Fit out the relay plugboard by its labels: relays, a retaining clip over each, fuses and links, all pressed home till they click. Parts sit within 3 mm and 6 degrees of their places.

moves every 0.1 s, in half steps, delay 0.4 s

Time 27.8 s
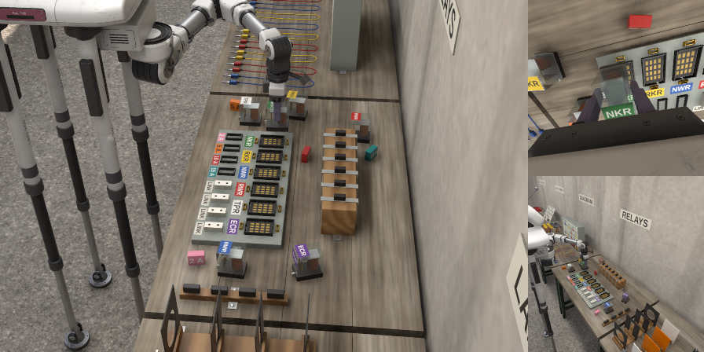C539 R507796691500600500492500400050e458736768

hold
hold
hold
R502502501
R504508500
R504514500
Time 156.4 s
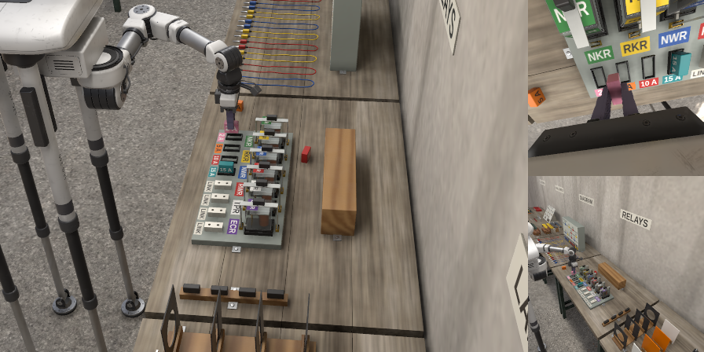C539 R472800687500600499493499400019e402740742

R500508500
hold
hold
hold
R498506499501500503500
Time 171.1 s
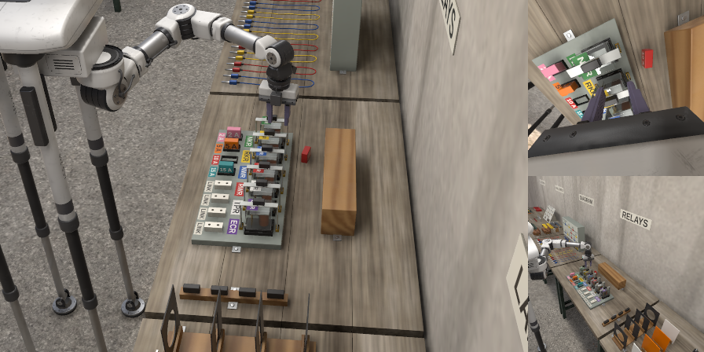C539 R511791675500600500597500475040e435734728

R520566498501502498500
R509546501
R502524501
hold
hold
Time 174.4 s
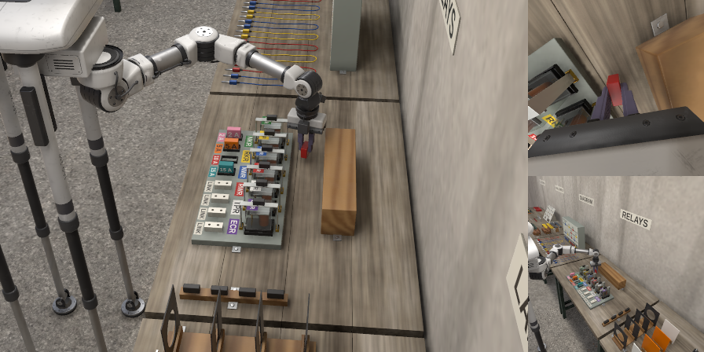C539 R530812673500600500594500467019e451746717

R439450494499540502500
R437470493499540502500
R437486493500540500500
R437492493500540500500
R437496493500540500500
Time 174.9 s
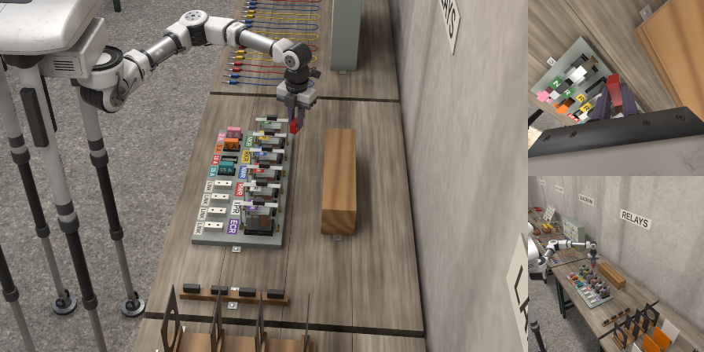C539 R520788671501600500585500447019e444734721

R435498492499540502500
R435500492499540502500
R437502493499540502500
R437506493500540500500
R435512492500540500500
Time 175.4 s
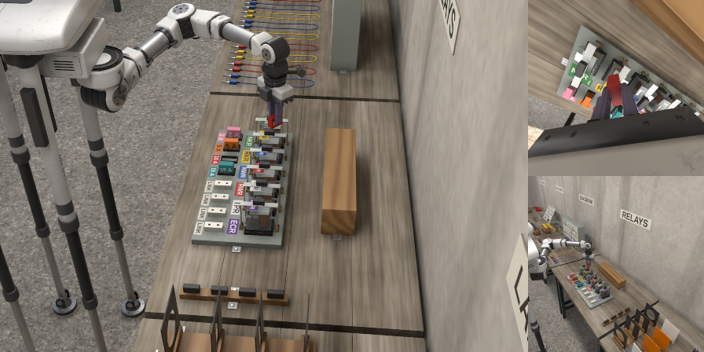C539 R504784669501600500562500421019e435733728

R435524492500540500500
R436534490499540502500
R438550491499540502500
R440564492500540500500
R449574493500532500500
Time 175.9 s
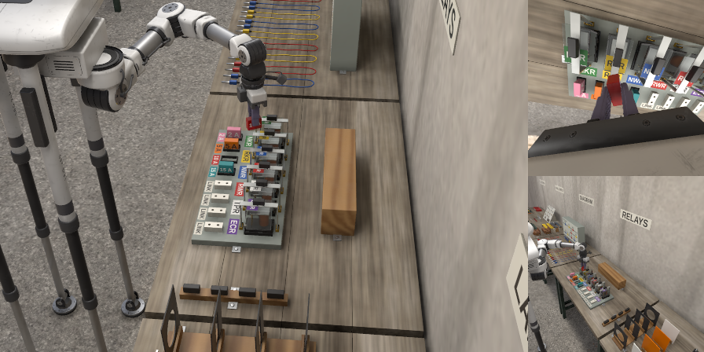C539 R490785668500600500534500406019e426735733

R461574495500524500500
R476560497500514500500
R489542498
R497522498500502500500
hold
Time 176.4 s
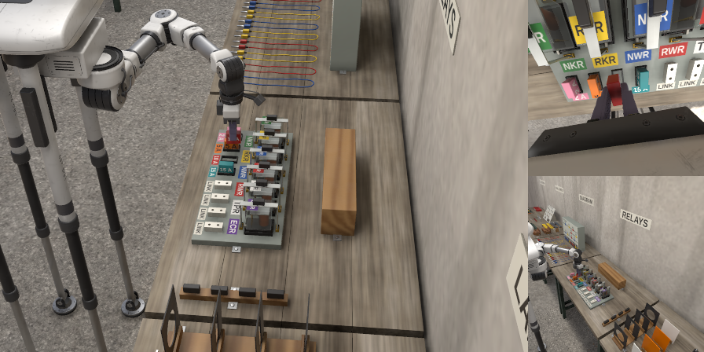C539 R473799665500600500498500400019e419743738

hold
hold
hold
R502508501
R502518501
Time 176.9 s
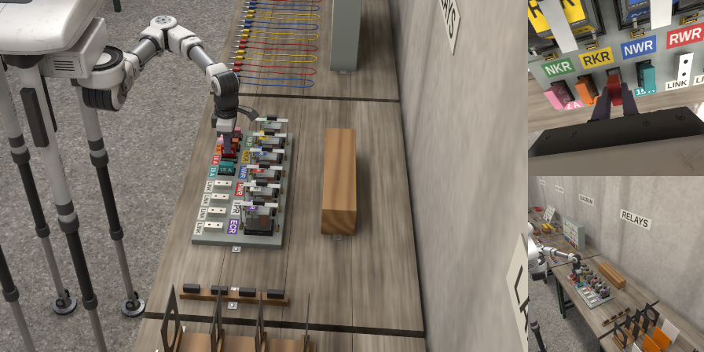C539 R470808665500600500491500400019e418748738

R500522500
R500520500
R500522500
R500526500
R500532500e501522498
R500536500
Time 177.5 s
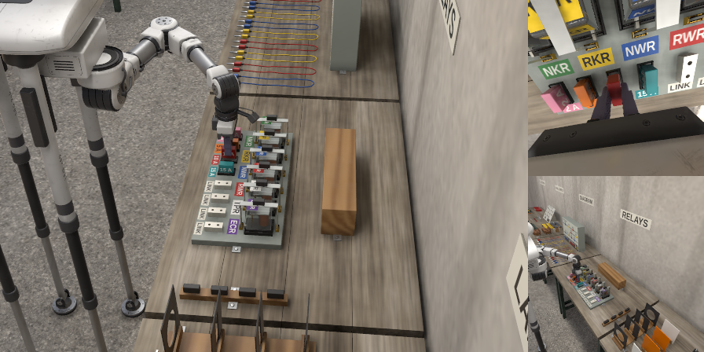C539 R470811665500600500491500400019e418749738

R500536500
R500526500
R500514500
R500500500
R500496500
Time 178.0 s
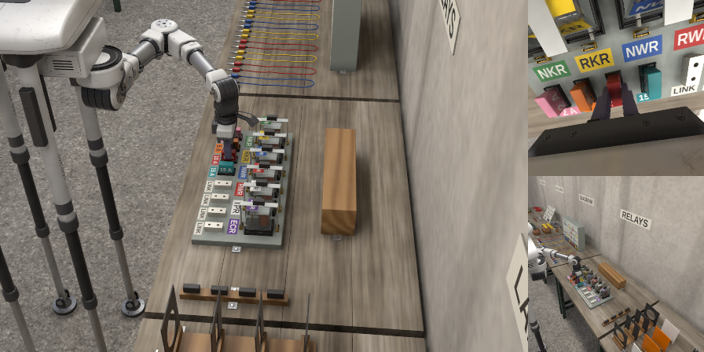C539 R470814665501600500491500400019e418752738

hold
R500494500
hold
hold
R500496500499498502515
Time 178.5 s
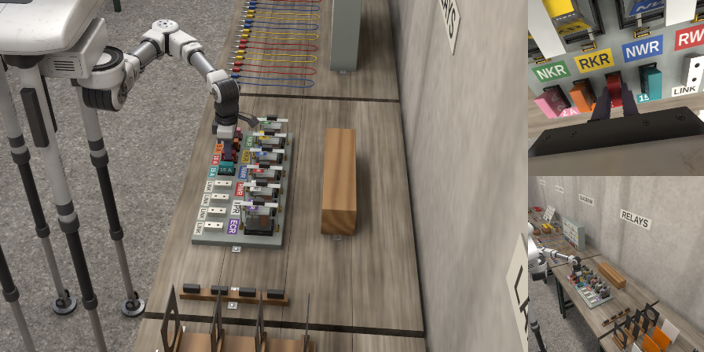C539 R470814665500600501491501400019e418751738

hold
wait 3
R500500500500500500500
hold
hold
hold
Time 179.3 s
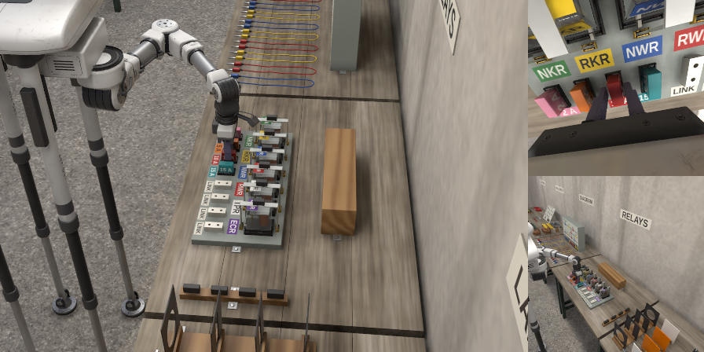C539 R470814665500600500492500400034e418751738

R498482499
R499460497
R497440482
R494436459
R490452424
R487476397
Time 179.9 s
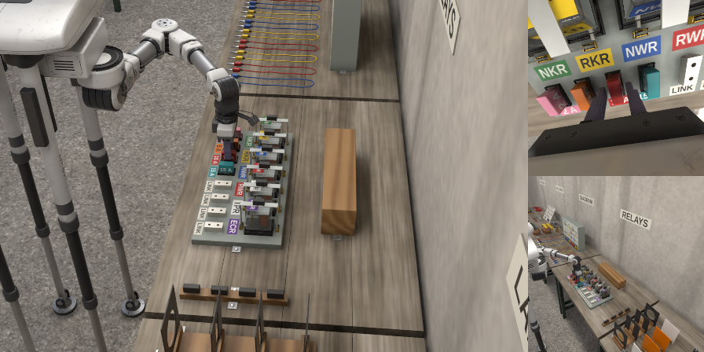C539 R470812665500600500492500400034e418750738

R485492381
R482498378499500502500
R482498378e606502416
R482498378
R484498379500500500500
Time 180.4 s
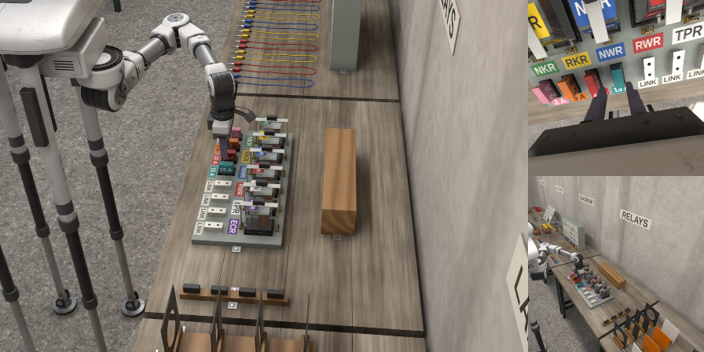C539 R468800648500600500492501400034e430743733

R484498379
R484498379
R484498379
R484498379
R484498379
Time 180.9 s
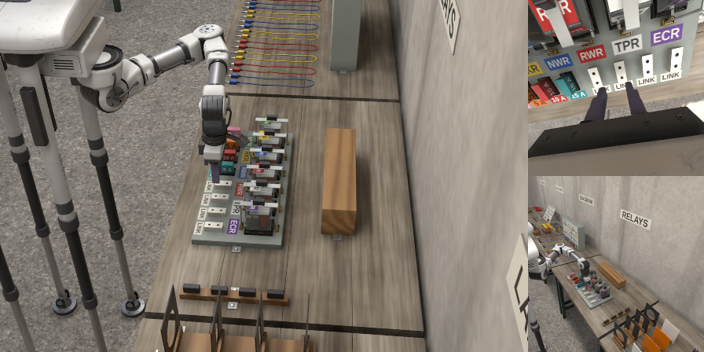C539 R465800621500600500492500400034e456742710

R484498379
R484498379500500500500
R484498379
R484498379
R484498379
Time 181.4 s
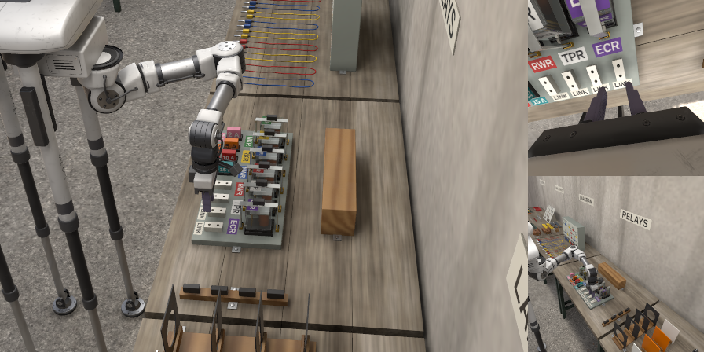C539 R461799590500600500492500400034e472740680

R484498379
R486500380
R485508384
R489530409
R494552440
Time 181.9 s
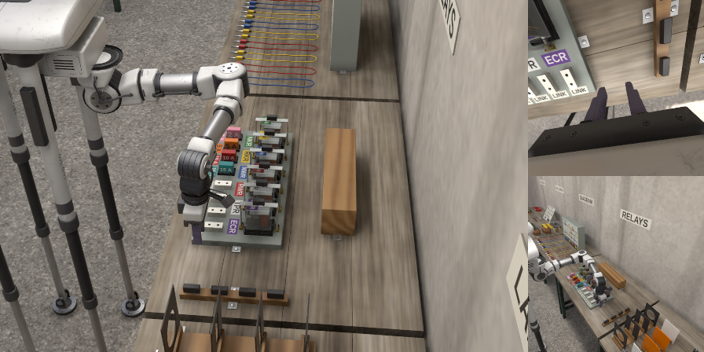C539 R457799556500600501492501400034e476739648

R499556471
R502544489
R501522498
R502508501
hold
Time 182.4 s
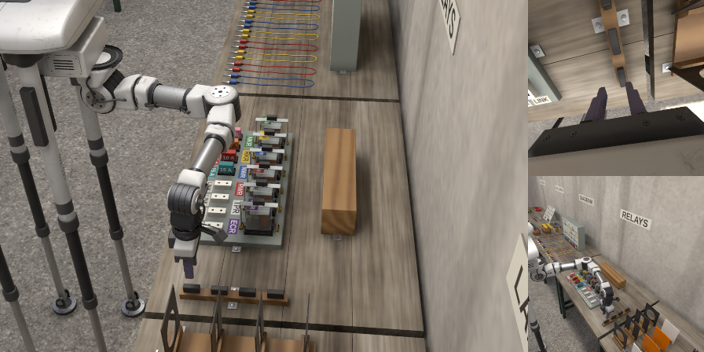C539 R454803534499600500492500400034e471742623

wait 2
R498510492500504500500
R496520484500506500500
R495536485
R497542493
R500532500
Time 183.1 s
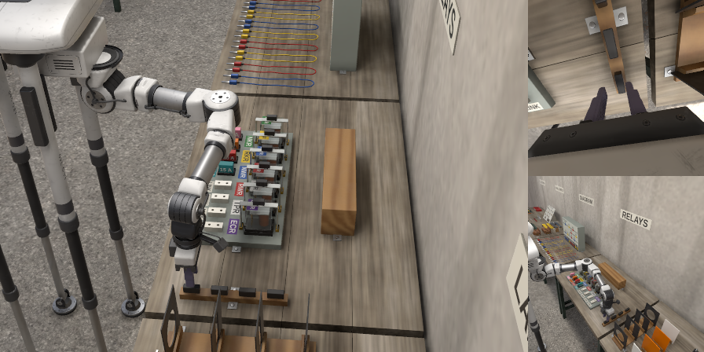C539 R454809533500600500492500400034e471745622

hold
R500500500
R499498502500500500466
R500500500
hold
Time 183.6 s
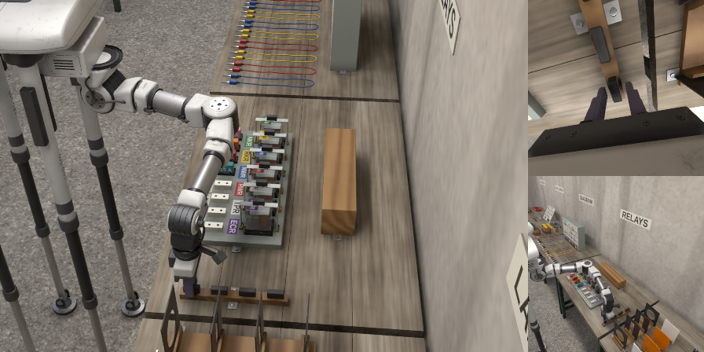C539 R454817531500600500489500401034e470749619

hold
hold
hold
hold
hold
hold
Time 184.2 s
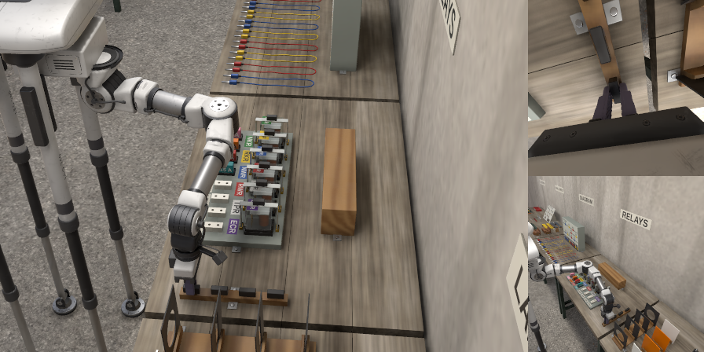C539 R454817531500600500489500401014e470749619

hold
R500482500
R500462504
R504442521
R509436543e516472544
R516446575e523476574
R519464600500498500500e526480597
R521476613e524484612
R520478615502498501500e517484615
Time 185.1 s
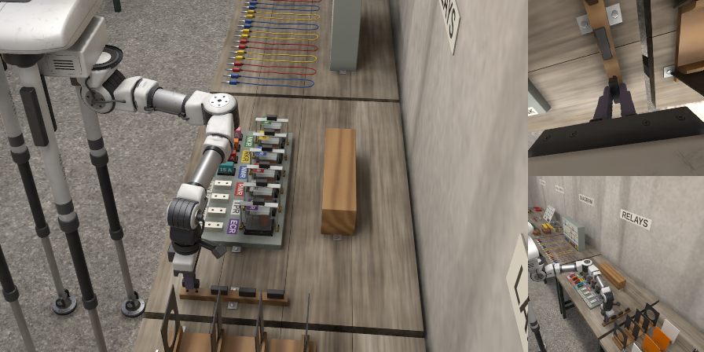C539 R454811532500600500489500401014e470746621

R520480615502498501500e510490616
R522480616
R521482617
R521488613502498501500
R517510592
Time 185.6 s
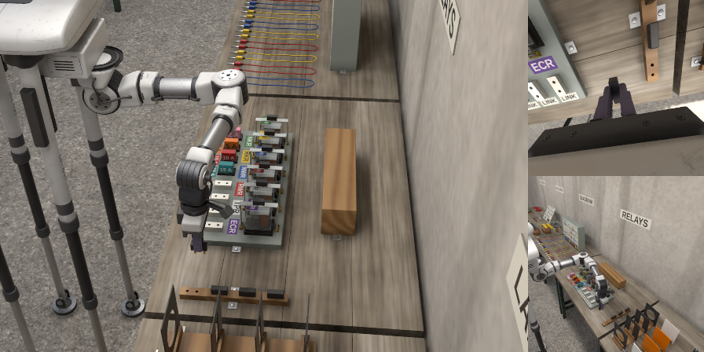C539 R458801556500600499490499400014e476741645

R512534565
R505544535
R502540515500500500500
R501522503
R500508500
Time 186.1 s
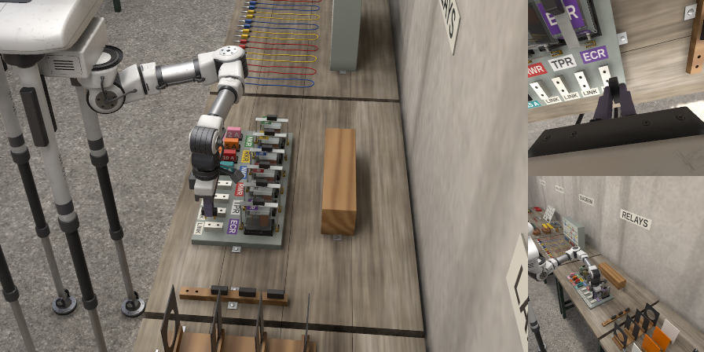C539 R463798583500600500492500400014e474739673

hold
hold
hold
R502508497
R502514492
R501520494
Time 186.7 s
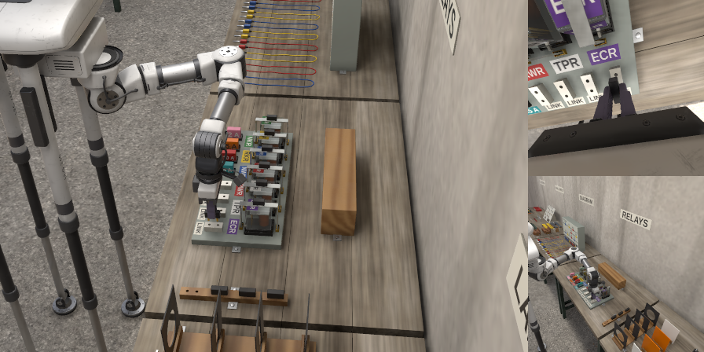C539 R463806588500600500492500400014e473743678

R500520496
R500528500
R500534500
R500540500
R500536500
R498538499
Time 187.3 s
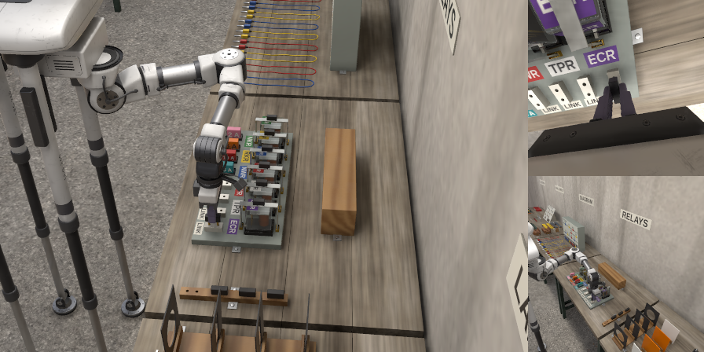C539 R464809587500600500492500400014e473744676

R498534499
R498520499
R500506500
R500500500
hold
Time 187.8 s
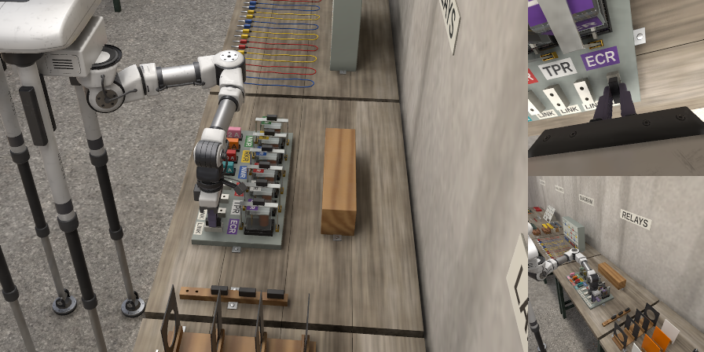C539 R464813587500600500492500400014e473746676

R499498497
hold
hold
hold
R498496499
hold
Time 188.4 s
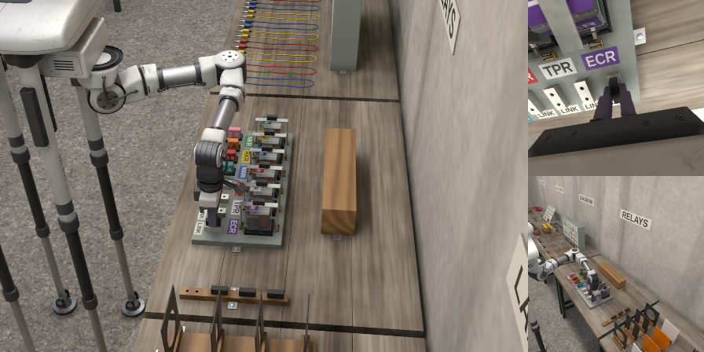C539 R464813587500600500492500400014e473746677

hold
hold
R499496497500502500516
R498498499
hold
R500498500
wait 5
